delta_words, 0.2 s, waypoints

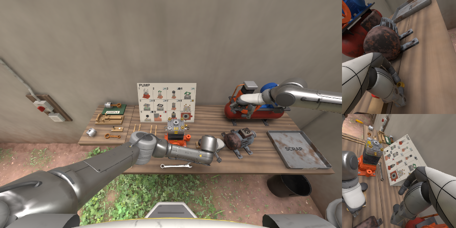R 353 493 425, 0 100 0, -79 0 62, 14, tips 16 30 122, 17 72 124, 7 47 80, -11 43 71. L 289 778 346, 0 100 0, -85 0 -53, 3, tips 17 -37 122, 19 -65 123, 7 -47 76, -11 -43 68. Base. Head 0 49. Camera 781, 0 75 66, 100 0 0

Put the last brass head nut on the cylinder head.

R right 0 close 1t500500500i500500500m500500500r500500500 L up 7 close 3t500492497i501507497m500500497r500500498 B500500500
